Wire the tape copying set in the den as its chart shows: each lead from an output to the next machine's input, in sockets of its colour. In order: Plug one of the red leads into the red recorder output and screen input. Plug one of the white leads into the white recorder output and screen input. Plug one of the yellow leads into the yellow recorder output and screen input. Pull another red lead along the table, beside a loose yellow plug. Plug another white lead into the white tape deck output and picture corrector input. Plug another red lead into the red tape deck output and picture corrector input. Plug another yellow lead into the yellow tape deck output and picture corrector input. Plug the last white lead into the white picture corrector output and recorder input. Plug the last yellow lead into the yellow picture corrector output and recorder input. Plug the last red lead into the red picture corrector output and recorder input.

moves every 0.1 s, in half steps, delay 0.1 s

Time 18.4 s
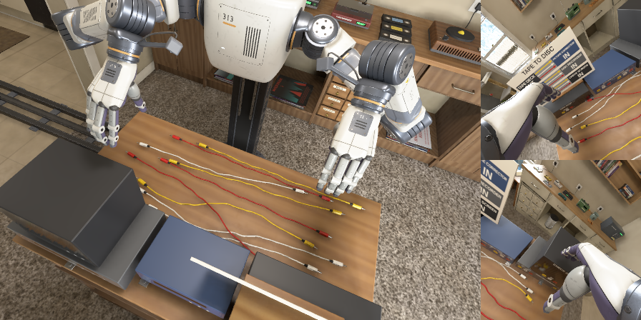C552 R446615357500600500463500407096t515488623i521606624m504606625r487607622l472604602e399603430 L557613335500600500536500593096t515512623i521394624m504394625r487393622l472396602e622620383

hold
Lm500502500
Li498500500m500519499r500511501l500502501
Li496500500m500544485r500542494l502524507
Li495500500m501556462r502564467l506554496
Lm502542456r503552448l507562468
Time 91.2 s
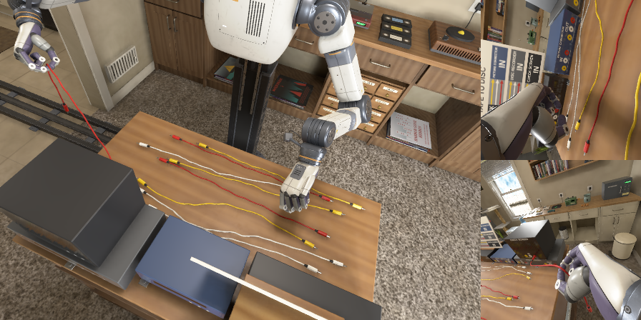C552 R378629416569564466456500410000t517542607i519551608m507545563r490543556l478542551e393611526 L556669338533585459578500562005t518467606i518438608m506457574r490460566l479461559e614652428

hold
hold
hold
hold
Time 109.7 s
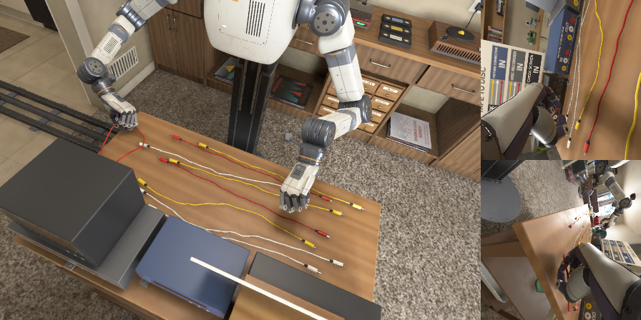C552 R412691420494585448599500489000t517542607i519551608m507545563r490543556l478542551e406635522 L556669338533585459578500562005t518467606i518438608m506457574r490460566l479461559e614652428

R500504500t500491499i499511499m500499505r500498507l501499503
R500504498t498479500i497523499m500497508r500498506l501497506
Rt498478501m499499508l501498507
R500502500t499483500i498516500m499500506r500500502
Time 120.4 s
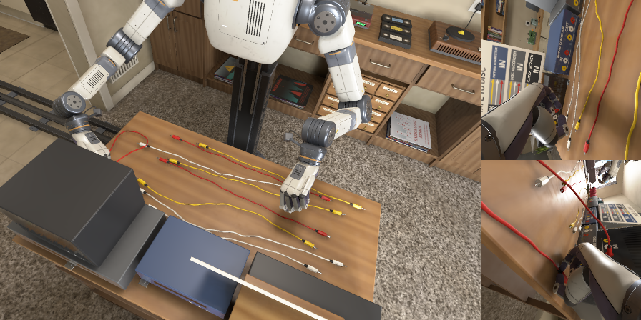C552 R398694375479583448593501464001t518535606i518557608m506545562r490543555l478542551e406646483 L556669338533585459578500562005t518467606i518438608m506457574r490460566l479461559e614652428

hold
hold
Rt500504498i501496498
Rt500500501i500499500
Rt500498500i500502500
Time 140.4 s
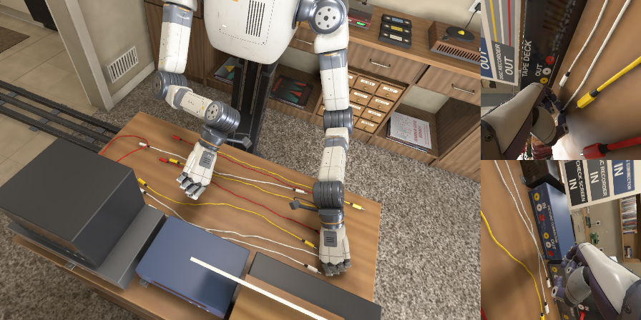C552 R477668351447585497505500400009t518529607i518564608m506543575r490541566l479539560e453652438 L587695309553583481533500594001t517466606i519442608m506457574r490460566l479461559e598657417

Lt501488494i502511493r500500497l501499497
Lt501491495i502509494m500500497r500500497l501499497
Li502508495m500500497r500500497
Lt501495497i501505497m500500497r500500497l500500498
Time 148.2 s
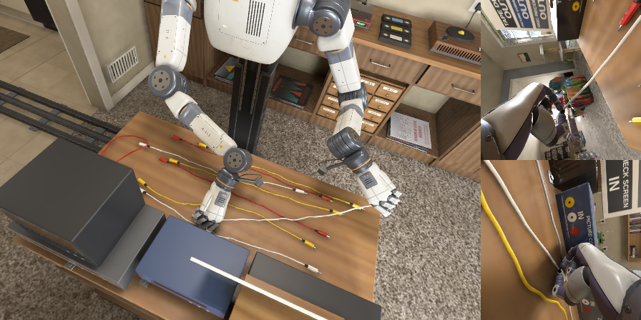C552 R488695338444583500500500400003t517534606i518561608m506543574r490541566l479539560e457636420 L621662342584553489506510599001t518466607i519443608m507454562r490457556l478458551e616652445

Rt500501500
Rt500497500i500495500
R500504502t500498500i500499500
Rt501505497i501494497m500500499r500500499l500500499
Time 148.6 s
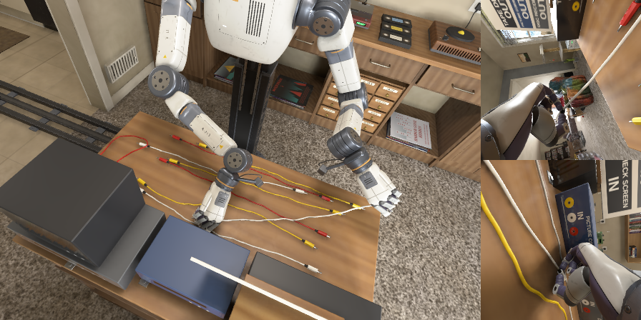C552 R488695338444583500500500400003t517533607i518558608m506543574r490541566l479539560e457636420 L621662342584553489506510599001t518466607i519443608m507454562r490457556l478458551e616652445

Rt501512494i502490494m501500497r500500497l500500497
Rt502516492i503486492l501500497
Rm500500497r500500497
Ri503486492m500500497r500500497l501501497
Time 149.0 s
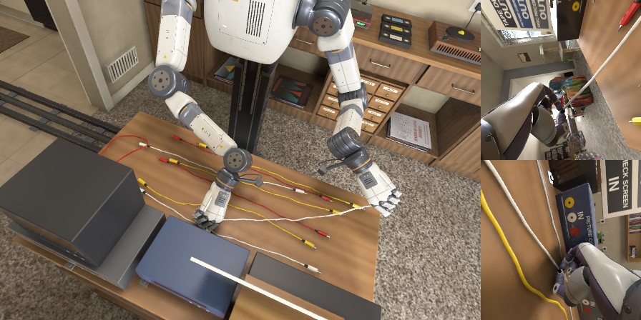C552 R488695338444583500500500400001t518535606i518557607m507543571r490540563l479539557e457636421 L621662342584553489506510599001t518466607i519443608m507454562r490457556l478458551e616652445

Rt502515492m500500497
Ri503485491m500500497r500500497
Rm500500497r500500497l500500498
R500502502 L496500500502502500500
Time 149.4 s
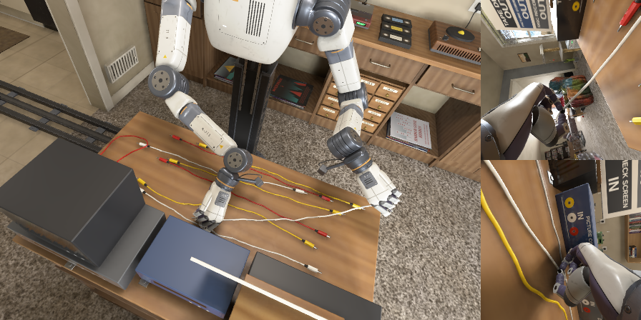C552 R488695338444583500500500400000t518535606i519557608m507543567r491540560l479540554e457636421 L621662342584553489506510599001t518466607i519443608m507454562r490457556l478458551e616652445

R506492502m500500497r500501497l500500498e496490492 L474502502502508502500
R512480502e494478484 L448502505504516504500
R518466500 L422502507504522504500
R516456504500498502500t501512494i501489494m500501498r499501499l500501499 L410500508506526506500
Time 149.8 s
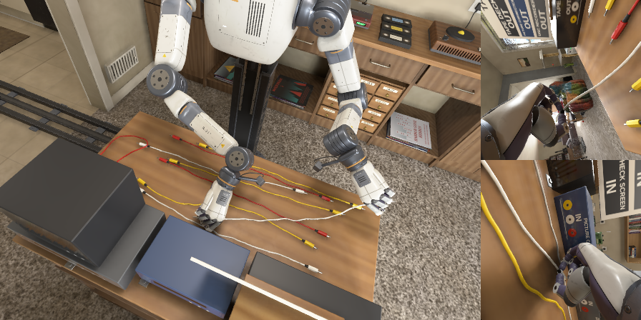C552 R490691339444583500500500400000t518535606i519557608m507543565r491541557l479540552e456633418 L613662342582554483515508599001t518466607i519443608m507454562r490457556l478458551e616652445

R504444512500496504500t501507496i501493496r499501499 L408494504506526506500
R486434524500496508500 L412488496506524504500e492504474
R461428539500494512500t501508496i502492496m500501499r500501499l500501499 L428480487506518502500
R439422549500490516500t501510495i502490495 L442478481506514502500
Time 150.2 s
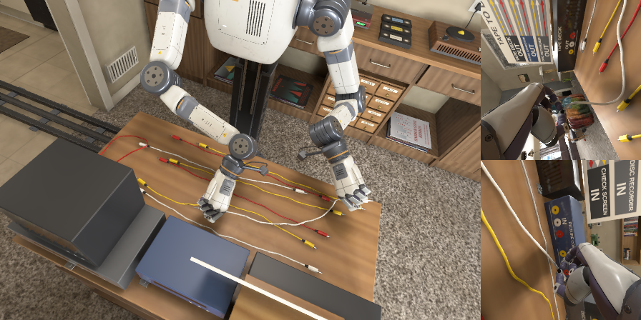C552 R489681342441581498503500400001t518535606i519557608m507544563r490542556l479541551e453632418 L598661342578557473529505596001t518466607i519443608m507454562r490457556l478458551e614653443

R427420555500488520500t501511494i502489494e402476512 L452474479504512502500
R423420555498490520500t501513493i501488492e406470514 L454472479504510500500
R421424558498490520500t501514492i500487491e408466518 L452472481504510500500
R417428558500490518500t502515492i498486490e411472528 L448476485504510500500
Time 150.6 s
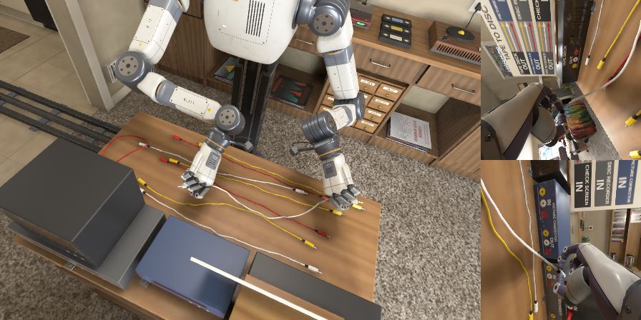C552 R473663353431572492511499401000t516536606i525556608m506545562r490543556l478542551e430626421 L587655337575558469537502593001t518466607i519443608m507454562r490457556l478458551e610654432

R409444556500492516500t504514492e411482542 L428480493504512502500
R399460554500496512500 L406480502504516500500
R393478552 L388484514502518500500
R391488548500500504500 L382488524500520500500
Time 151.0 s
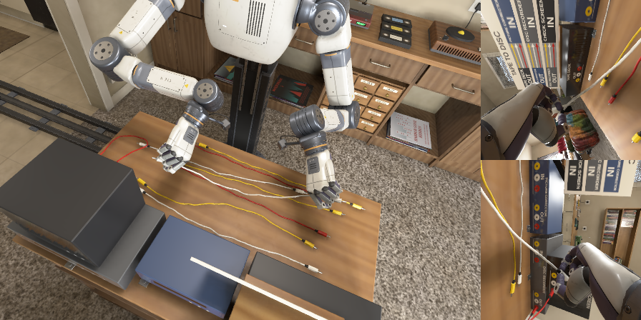C552 R454654364426567488515500401001t518535606i518556608m506545562r490543556l478542551e412623431 L570652337572559463546500589001t518466607i519443608m507454562r490457556l478458551e602657424

R389494548t502512494i502489493r500501500e410474582 L379492530500520502500
R389494548500498504500t501507496i502494496e414468588 L379492530502520502500
R389494550i501494496e420462594 L379492528502520502500
R391496550 L379494528502520502500
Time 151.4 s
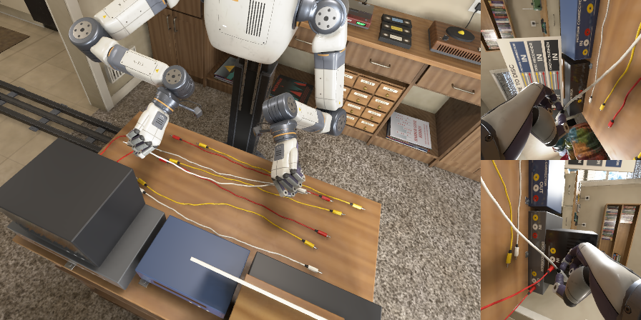C552 R433653373425565488516500401001t519535606i519556608m506545562r490543556l478542551e396617448 L546650342566560454558500582001t518466607i519443608m507454562r490457556l478458551e588661420

R391494548500500502500 L379494528500520502500
R391494548 L381494530500520500500
R389494548500500504500 L381492528500520500500
R389494550e458444611 L379492528502520502500e422500483
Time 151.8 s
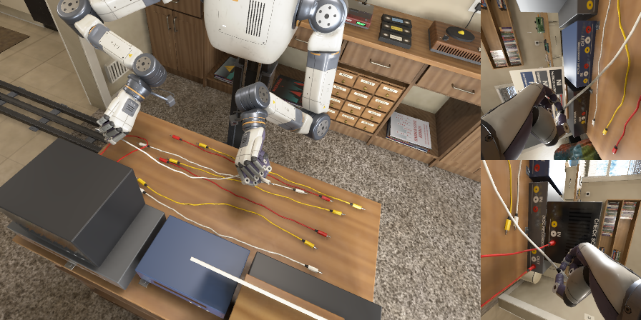C552 R412652382424564488516500401001t519535606i519557608m506545562r490543556l478542551e384610469 L522649347559560446568500573001t518466607i519443608m507454562r490457556l478458551e573663418

R391494548500498502500 L381492528502520502500
R391494548 L381492528502520502500
R391494548500498502500 L383494528500520502500
R395496546500496502500 L381494528500520502500
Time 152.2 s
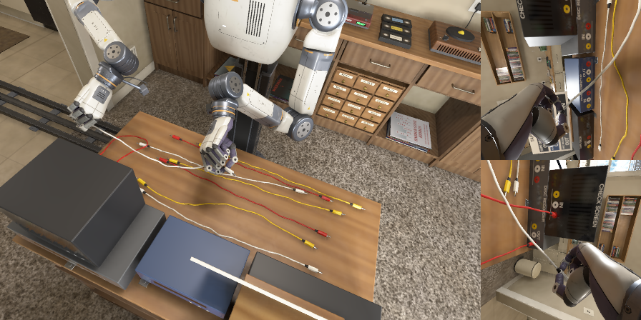C552 R393651391424563487517501402001t519535606i519557608m507545562r490543556l478542551e380601484 L501647352552561440576499565001t518466607i519443608m507454562r490457556l478458551e561662416

R415506536502490502500 L383498530502526504500e438486493
R442518523504482500500 L387500528504532506500e459480471
R478530506508472498500 L398508526506536508500t501490495i501509495e481482468
R506538492510466498500 L410514522506540510500t501489494i501510494
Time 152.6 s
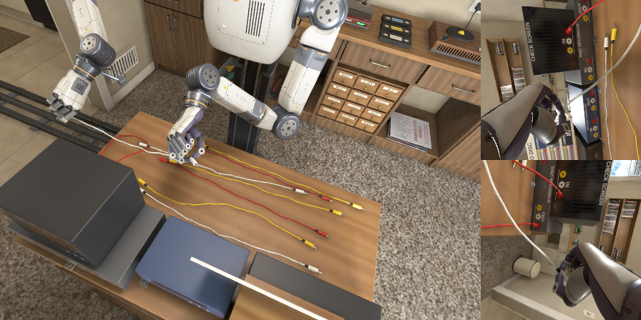C552 R378654397425563480528504404001t519535606i519557608m506545562r490543556l478542551e380592501 L476647358537564432588501548001t518466607i519443608m507454562r490457556l478458551e548658412

R526546482512462496500 L418518522508542510500t502487493i502512493
R536550477512460496500t500509496i502492496 L424520521508544510500t502486492i503513492
R538550475512460496500t500508496 L426520519508542512500t502484491i503514491
R539550473514460496500t499507497i501493497 L428522517508542512500t501483490i503515491
